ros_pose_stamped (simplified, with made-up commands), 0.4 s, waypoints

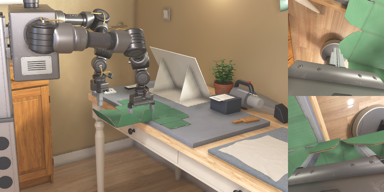R 529 -2 39, -1 -1 -100, -97 -26 1, 108. L 370 208 62, 0 -1 -100, 32 -95 1, 0. Base. Camera -51 -1805 733, 30 91 -29, 95 -31 1
right_pose: {position: {x: 0.5286, y: -0.0016, z: 0.0393}, orientation: {x: 0.793, y: -0.609, z: -0.003, w: 0.006}}
right_gripper: {position: 0.1081}
left_pose: {position: {x: 0.3696, y: 0.2079, z: 0.0618}, orientation: {x: 0.987, y: 0.162, z: 0.001, w: 0.003}}
left_gripper: {position: 0.0000}
base: {forward: 0.0000, left: 0.0000, turn_left: 0.000}

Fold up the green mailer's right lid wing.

right_pose: {position: {x: 0.5280, y: -0.0012, z: 0.0290}, orientation: {x: 0.795, y: -0.607, z: -0.016, w: 0.021}}
right_gripper: {position: 0.1097}
left_pose: {position: {x: 0.3653, y: 0.2133, z: 0.0301}, orientation: {x: 0.991, y: 0.136, z: 0.001, w: 0.003}}
base: {forward: 0.0001, left: 0.0000, turn_left: 0.000}
